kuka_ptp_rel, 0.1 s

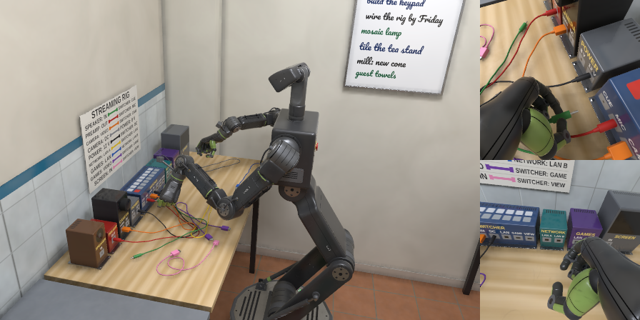R joints 44 66 -53 126 42 -61 88, 472 -209 957, 13 46 -88, 95 -31 -2, 11, tips 17 28 106, 17 65 108, 7 43 74, -10 40 66, -21 39 59. L joints 34 -1 -28 85 -12 -105 123, 570 112 860, 43 -29 -85, 0 -95 33, 0, tips 18 -34 107, 19 -54 108, 7 -45 63, -10 -43 56, -22 -41 51. Torso joints 442. Base. Camera -81 1621 1826, 18 -89 -42, -98 -21 4

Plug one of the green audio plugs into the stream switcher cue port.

R: PTP_REL {A1 -0.07, A2 0.02, A3 -0.02, A4 0.01, A5 -0.09, A6 0.06, A7 0.04}
R: GRIP(11.1)
L: PTP_REL {A1 0.63, A2 -0.17, A3 -0.01, A4 -2.44, A5 0.30, A6 1.68, A7 0.47}
L: GRIP(0.0)
